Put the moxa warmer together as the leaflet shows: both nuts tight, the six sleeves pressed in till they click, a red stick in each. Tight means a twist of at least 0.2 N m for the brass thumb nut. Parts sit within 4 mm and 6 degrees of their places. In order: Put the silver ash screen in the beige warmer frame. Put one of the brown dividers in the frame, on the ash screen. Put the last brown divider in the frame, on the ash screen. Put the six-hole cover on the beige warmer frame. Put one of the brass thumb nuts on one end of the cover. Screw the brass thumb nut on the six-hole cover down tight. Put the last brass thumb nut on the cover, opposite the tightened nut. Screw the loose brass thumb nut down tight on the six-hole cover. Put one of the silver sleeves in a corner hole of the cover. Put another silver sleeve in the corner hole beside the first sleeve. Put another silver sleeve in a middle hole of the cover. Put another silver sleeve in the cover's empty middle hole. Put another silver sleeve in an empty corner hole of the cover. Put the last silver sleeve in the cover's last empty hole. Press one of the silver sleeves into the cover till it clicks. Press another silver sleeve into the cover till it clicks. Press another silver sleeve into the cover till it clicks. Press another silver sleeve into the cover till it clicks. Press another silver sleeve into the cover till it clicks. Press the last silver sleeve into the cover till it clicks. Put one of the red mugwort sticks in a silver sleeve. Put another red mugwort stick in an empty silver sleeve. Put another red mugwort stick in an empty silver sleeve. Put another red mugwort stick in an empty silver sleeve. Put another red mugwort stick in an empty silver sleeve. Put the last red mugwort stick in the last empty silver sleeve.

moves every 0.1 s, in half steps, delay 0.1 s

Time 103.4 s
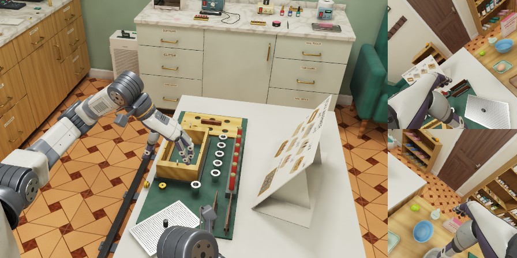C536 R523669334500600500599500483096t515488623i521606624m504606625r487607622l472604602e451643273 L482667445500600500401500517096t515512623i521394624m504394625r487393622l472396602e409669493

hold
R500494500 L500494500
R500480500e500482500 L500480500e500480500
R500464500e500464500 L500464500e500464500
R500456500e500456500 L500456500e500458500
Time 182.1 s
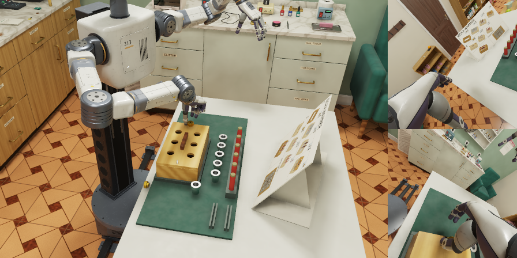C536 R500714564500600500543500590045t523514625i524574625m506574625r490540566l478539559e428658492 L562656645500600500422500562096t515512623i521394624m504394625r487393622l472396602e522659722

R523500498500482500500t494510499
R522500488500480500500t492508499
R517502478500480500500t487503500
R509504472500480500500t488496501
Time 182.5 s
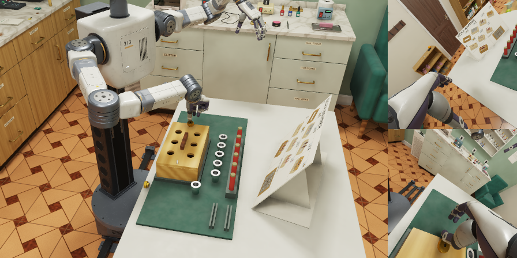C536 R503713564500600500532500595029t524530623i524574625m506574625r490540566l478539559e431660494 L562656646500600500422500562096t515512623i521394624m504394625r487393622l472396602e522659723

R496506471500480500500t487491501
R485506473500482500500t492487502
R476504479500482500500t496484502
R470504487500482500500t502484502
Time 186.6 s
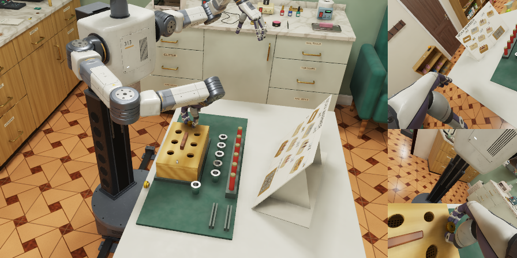C536 R499714555500600500437500578022t515529625i524565625m506565626r490540566l478539559e446662502 L563657645500600500422500562096t515512623i521394624m504394625r487393622l472396602e522659722

Rt502524491i499491496m499490495r500500497l501501498
R501500498t504536484i497484494m499484492
Rt504536483i497482494m499483492r500500497l501501497
Rt505536483i497481494m500481492r500500497
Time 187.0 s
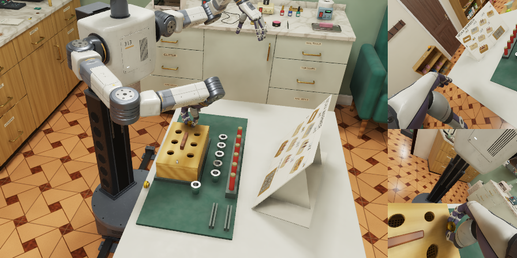C536 R499714555500600500437500578017t515533623i524564624m505565624r490540563l479540557e446662502 L563657645500600500422500562096t515512623i521394624m504394625r487393622l472396602e522659722

R499498502500516500500t505535483i497481493l500500498
R499498502500544500500t505533485i497483494m500483493r500500497l500500498e467500478
R498500499500564500500t504529487i497486495m499486494l500500498
R498500499500570500500t503525490i498489496m499488495r500501497l500501498
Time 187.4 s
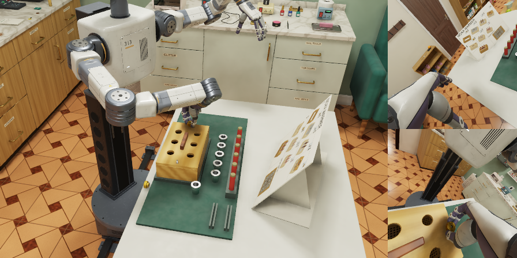C536 R499714555500600500461500592017t515532624i524564625m506564625r490540560l479540554e440662498 L563657645500600500422500562096t515512623i521394624m504394625r487393622l472396602e522659722

R500500500500570500500t503522492i498490497m500490496l500501498e440496467
R500500500500570500500t503519493r500501498l500501498
R500500500501570498500t503518494i498491497m500491496r500501498l500501498
R500500500501568498500t502517494
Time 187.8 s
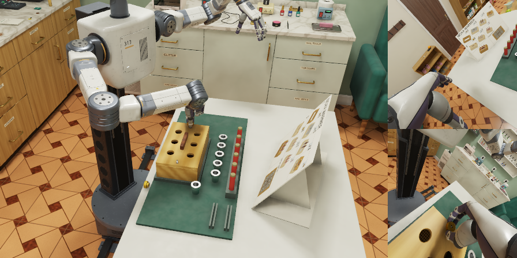C536 R499714555500600500512500599018t515532624i524564625m506564625r490541557l478541552e428661492 L563657645500600500422500562096t515512623i521394624m504394625r487393622l472396602e522659722

R498500499500564500500r500501499e453482480
R500498500500558500500t502520493i498490497m500490496r499502499
R500498500500554500500t503522492i498488496m500488495
R501500498500550500500t503525491i498487496m500487495
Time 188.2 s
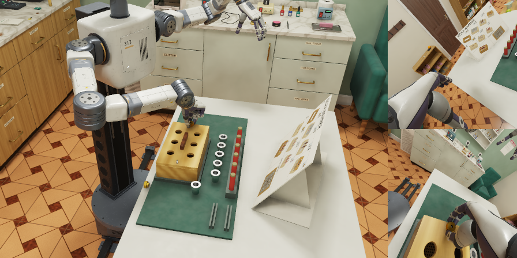C536 R498714555500600500553500585018t514532624i524564625m506565625r490543556l478542551e420658489 L563657645500600500422500562096t515512623i521394624m504394625r487393622l472396602e522659722

R501498498500546500500t504525490
R501498498500544500500
R501500498500542500500t505524491e492484497
R501500498500542500500t506523492i497488496
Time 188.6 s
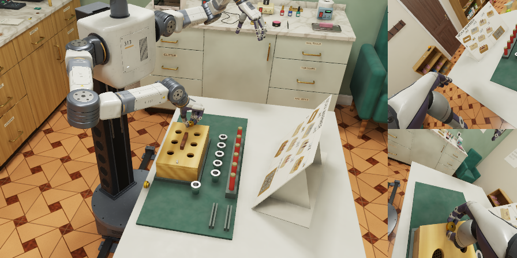C536 R498714555500600500578500563017t512532623i524564625m506565625r490543556l478542551e417655488 L563657645500600500422500563096t515512623i521394624m504394625r487393622l472396602e522659722

R501498498500542500500t507522492i497489496m499488495
R501498498500544500500t508521493
R501500498500546500500t508519494i498490497m499489496
R500500500500548500500t509519494m500490496
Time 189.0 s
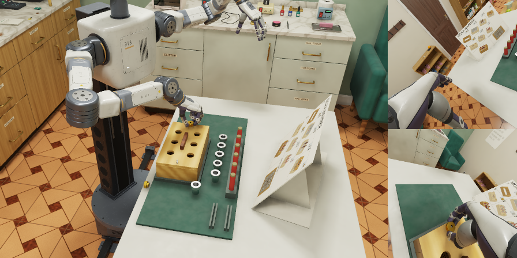C536 R498714555500600501593500535017t511532624i524564625m506564625r490543556l478542551e416656488 L563657645500600500422500562096t515512623i521394624m504394625r487393622l472396602e522659723

R498500499499550502500m500491496
R498500499499554502500t510519494i498491497
R500500500500560500500
R499500502500564500500t511518494
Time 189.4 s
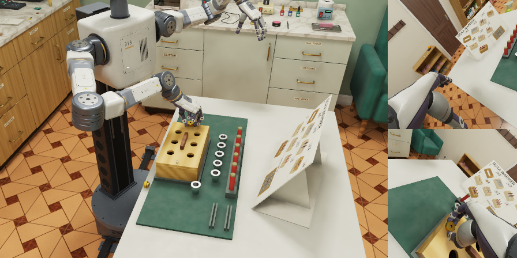C536 R498714555500600500600500502017t510532624i524564625m506564624r490543556l478542551e420659489 L563657645500600500422500562096t515512623i521394624m504394625r487393622l472396602e522659723

R498500503500568500500t512518494i498489497m500494498e560514526
R499500504499570502500
R502500508499570502500t512518494i498487496m500497499
R502500508499572502500
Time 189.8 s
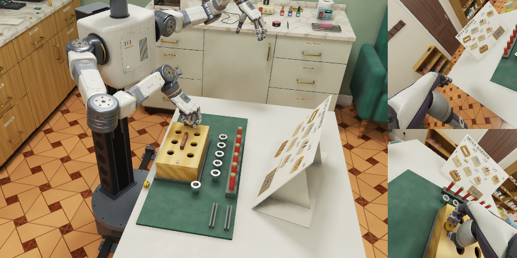C536 R498714554500600500585500448014t511533623i524565625m506560623r490543556l478542551e433664495 L562656645500600500422500563096t515512623i521394624m504394625r487393622l472396602e522659722

R502500508499570502500t513517494i498488496m500498499e571502541
R503500507499566502500e571468538
R504500505499562502500t515515495i497489496e567456540
R504500505499558502500e554460534
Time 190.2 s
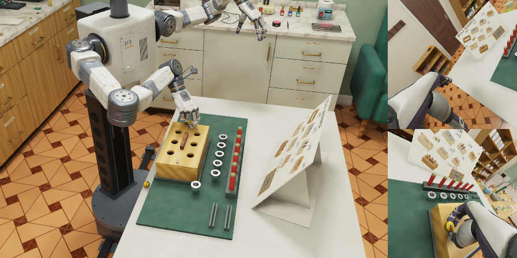C536 R497714555500600500551500414013t509534623i524564625m506560623r490543556l478542551e447661503 L562657645500600500422500563096t515512623i521394624m504394625r487393622l472396602e522659722

R506498506502560501500i497489496m500499500e549458535
R507498507502566501500t516515495i498489496e548456540
R510498507500554500500t507516495i499491498m500496499e538460533
R510498507500528500500
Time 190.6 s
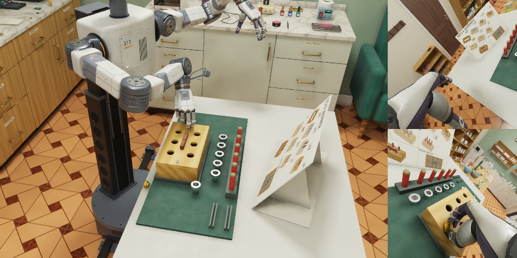C536 R497714555500600499510499401009t508537622i523564625m506558623r490543556l478542551e456652510 L562656645500600500422500563096t515512623i521394624m504394625r487393622l472396602e522659722

R511500505
Rt509510497m500499500
Rt509506499i499491498m500501501
Rt509504500i499493499m500503502r500500501
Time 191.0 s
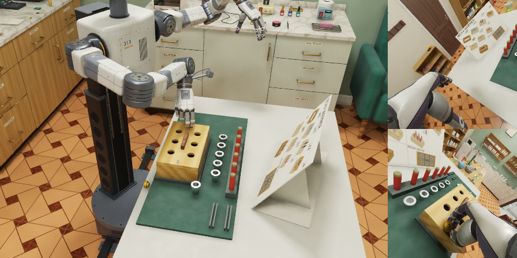C536 R497714555501600499507499400006t507539621i523564625m506555622r490543556l478542551e457652511 L562656645500600500422500562096t515512623i521394624m504394625r487393622l472396602e522659722

Rt509495501i500499499m500509502r500500503l500499501
Rt508486503i500506500m500515503r500498507l501499504
Rt508483503i501509500m500515502r500498508l501498505
Rt509485502i500509500
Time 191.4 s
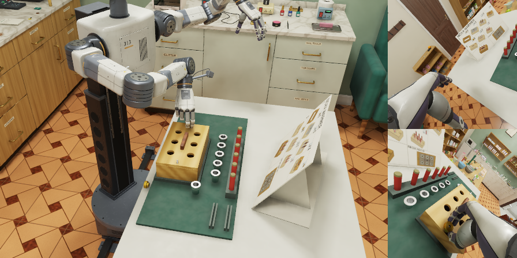C536 R498714555501600499507499400028t513526624i523569625m506569625r490541562l478541555e457652511 L562656645500600500422500562096t515512623i521394624m504394625r487393622l472396602e522659723

Rt504491500i500504500r500498503
Rt501497500r500500502l500500502
Rt499501500r500500502
R500500500500484500500e497476498
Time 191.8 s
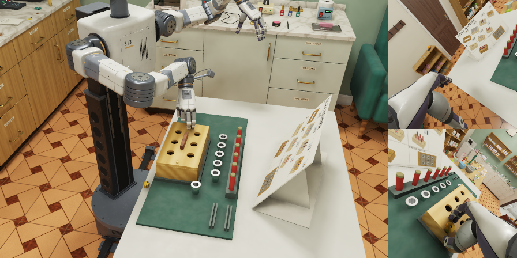C536 R498714555500600500507500400039t516519625i523573625m506574626r490540566l478540557e457652511 L562656645500600500422500562096t515512623i521394624m504394625r487393622l472396602e522659722

R502502501500456500500l500500502e486450488
R500502500500436500500
R496500499502430501500e460468466
R497500498502430501500l501499501
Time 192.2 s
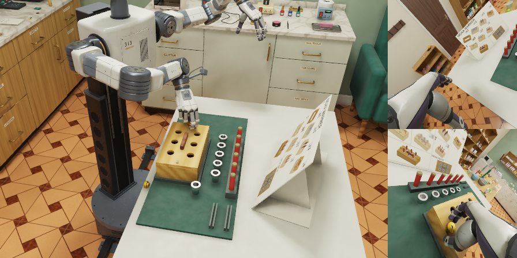C536 R498714556500600500546500411038t515520625i523573625m506573625r490541566l478540559e452643506 L563656646500600500422500562096t515512623i521394624m504394625r487393622l472396602e522659722

R498500499500430500500
R500500500500430500500
R500500500500430500500
R498500499501432498500
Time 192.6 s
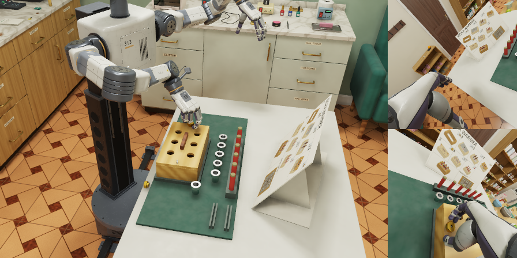C536 R498714556499600500585500447038t515520625i523573625m506573626r490540566l479539560e440640498 L563657645500600500422500562096t515512623i521394624m504394625r487393622l472396602e522659722

R498500496501432498500
R499500497500448500500
R501500498500474500500
hold
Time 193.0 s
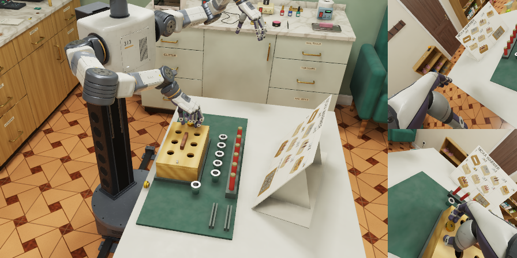C536 R498714555500600499598500481038t515520625i523573625m506573626r490540566l479539560e430639493 L562656645500600500422500562096t515512623i521394624m504394625r487393622l472396602e522659722

hold
hold
hold
hold
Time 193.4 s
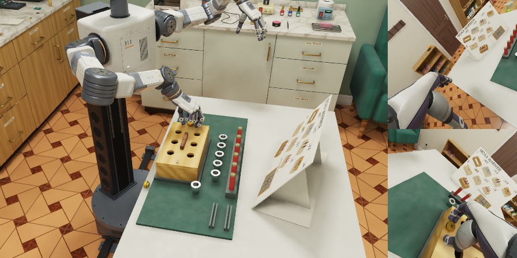C536 R498714555500600500598500481038t515520625i523573625m506573626r490540566l479539560e430639493 L563657645500600500422500562096t515512623i521394624m504394625r487393622l472396602e522659722

hold
R501498503t500511500i500488500m500488500
Rt501511498i500495499m500495498r500500499l500500499
Rt500504500i500496500m500496500
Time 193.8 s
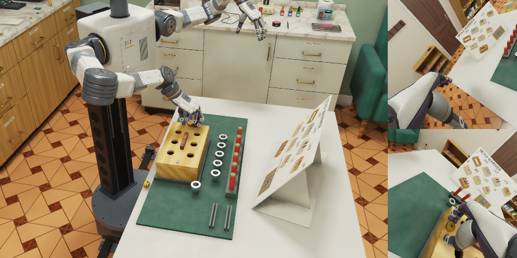C536 R498714555500600500598500481024t515528625i524567626m506567626r490540566l479539560e430639493 L563657645500600500422500562096t515512623i521394624m504394625r487393622l472396602e522659722

R500500500500504500500t500504500i500499500m500499500
R500500500500522500500t501513496i499491498m500491498r500500499l500500499
R501500503500542500500t503529489i498483495m500484494r500500497l500500498e538504516
R501500503500552500500t505536482i497479492m499481491l501500497
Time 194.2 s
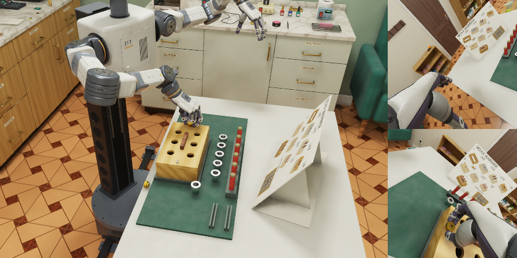C536 R498714555500600500594500465018t514532623i524566625m506565625r490540565l478539558e434640495 L563656645500600500422500562096t515512623i521394624m504394625r487393622l472396602e522659722

R502498501500552500500t506533484i497480493m499483492r500500497
R500498500500554500500m499482492r500500497l501501498e547508527
R501498498500554500500t510530486i497483494m500483493l501501498
R501498498500554500500t512527488i497485495m500484493r500500497l500501498
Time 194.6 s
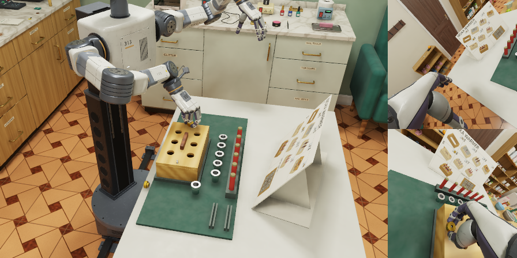C536 R498714556500600500573500432015t508533623i524562625m506565625r490540561l479540555e444643501 L563657646500600500422500562096t515512623i521394624m504394625r487393622l472396602e522659723

R500498500499554502500t514524491i498489497m500487495l500500498e544512532
R498500499499554502500t516520493i498491497m499488495r500501497l500500498e543500533
R500500500500554500500t517517495i498493498m499490496l500501498e540486537
R502498501500556500500t517514496i497493498m499493497r500501498l500501498
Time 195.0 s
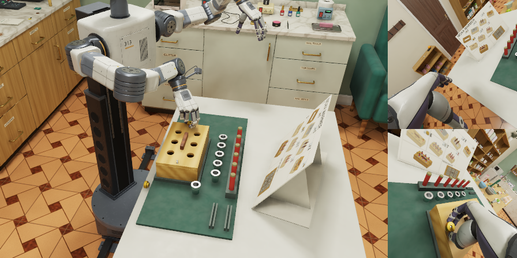C536 R498714555501600500542500409015t507533623i525563625m506562624r490541558l479540553e453643507 L563656645500600500422500562096t515512623i521394624m504394625r487393622l472396602e522658722

R502498501499554502500t516511498i497493498m500496499r500501498e530504527
R507500504500554500500t513510497m500499500l500501499e530492530
R509500504500550500500t511511497r500501499e528472533
R508500503500532500500r500501499e517478521
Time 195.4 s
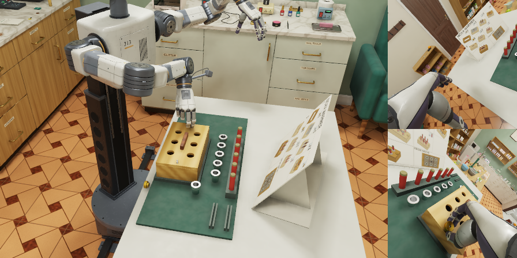C536 R498714555500600499508499400017t513531624i524565626m506562624r490542557l478541551e457643512 L562656645500600500422500562096t515512623i521394624m504394625r487393622l472396602e522659722

Rt511516495i498490497m500495499e506492509
Rt512518494i498488496m500493498r499501499
Rt512519493
Rt509514496i498491497m500496498
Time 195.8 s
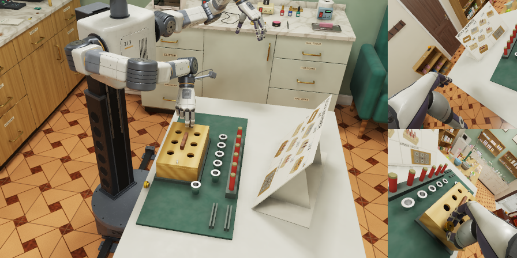C536 R498714556500600499499499400016t512532623i524564625m506562625r490543556l478542551e460640515 L562656645500600500422500562096t515512623i521394624m504394625r487393622l472396602e522659722

Rt503505499i499497499m500499499r501500500
Rt500499500i500501500m500502500
Rt500496500i500503500m500503500
Rt501495500i500505500m500505500
Rt503491500i499508500m500509500r500498504l501498502
Rt503492501i499506500m501510501r499499504l500499503
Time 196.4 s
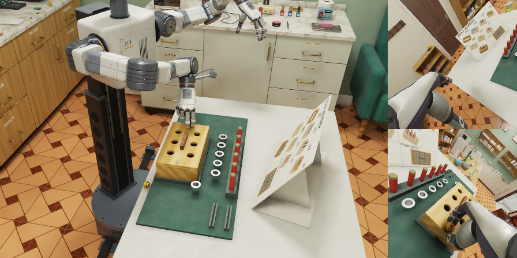C536 R499714556500600499498499400025t512527624i524569625m506567625r491543556l478542551e460640515 L563657645500600500422500562096t515512623i521394624m504394625r487393622l472396602e522659723

Rt502495501m501505501r499498507l500498506
R498496499l500499505
R498480499t501500500i500499500r500500504l500499502
R498464496r500500502l501500502e491460499
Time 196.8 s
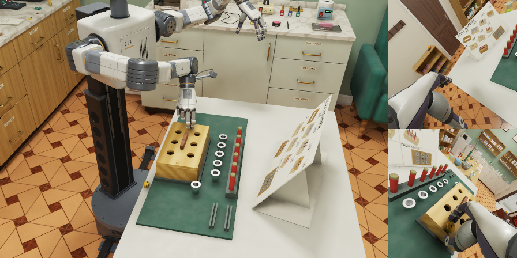C536 R498713556500600499499499400038t514521625i523573625m507573625r490540563l478539557e459639515 L563657645500600500422500562096t515512623i521394624m504394625r487393622l472396602e522659722

R490462479r500500502e478442490
R480468462r500500502e465454477
R474480453l500500502e457472467
R472490452r500500501e458474469
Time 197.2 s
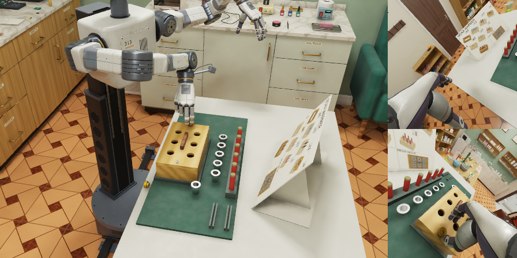C536 R496705550500600500499500400037t515521624i523572625m507573625r490541565l479539558e453630510 L563657646500600500422500562096t515512623i521394624m504394625r487393622l472396602e522659722

R478496461e466472479
R485498473e475476488
R492500487e487486494
R498500496
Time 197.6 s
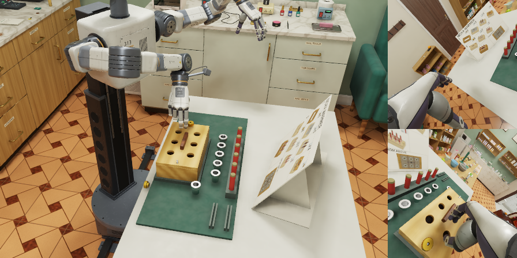C536 R491705543500600500499500400037t515521624i523572625m507573625r490540566l478539560e447625507 L563657645500600500422500563096t515512623i521394624m504394625r487393622l472396602e522659722

R501500498500502500500
hold
Ri500501500
Rt500497501i500505501m499496498
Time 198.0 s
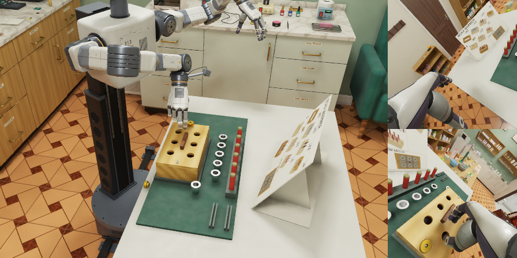C536 R491705542500600500498500400037t515521624i523572625m507573625r490540566l478539560e447625507 L563657645500600500422500563096t515512623i521394624m504394625r487393622l472396602e522659722

Rt500487502i498516502m498483487
Rt500475500i495525500m499475471
Rt500472498i495526498m500476456
Rt501479497i494518496
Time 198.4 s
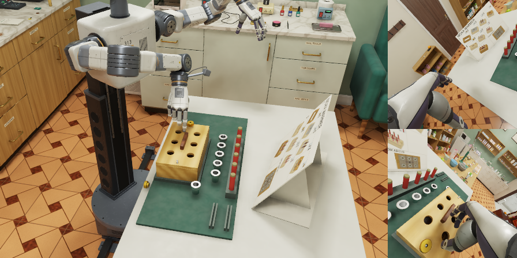C536 R491705543500600500498500400053t515504626i520592627m505551605r490540566l478539560e447625507 L563657645500600500422500562096t515512623i521394624m504394625r487393622l472396602e522659722

Rm501498481
Rt500496499i497503499m500499493
Rm500500496
Rm500499497
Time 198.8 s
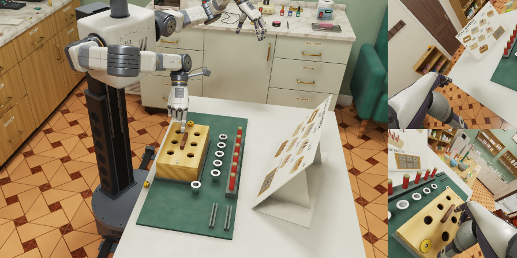C536 R491705543500600500498500400072t515488623i515606624m506544576r490540566l478539560e447625507 L563657645500600500422500562096t515512623i521394624m504394625r487393622l472396602e522659722

R498500496t500505501i500490502
R484500477501500496500t500512502i500488502
R470500456499502490500t500513501i500488501
R454502433500506483500t500513500i500489500
